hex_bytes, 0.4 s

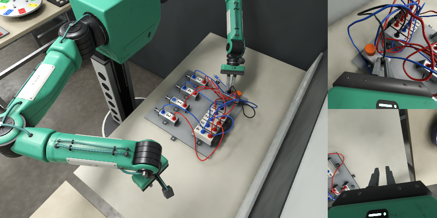R -42 742 218, 2 100 0, -69 1 -72, 20. L 344 876 740, -7 74 -67, -99 0 10, 12. Base. Camera 956, 0 82 57, 100 1 0

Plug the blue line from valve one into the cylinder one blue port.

7FA7FE7FC800800800D288008037FD800800800C23800800800
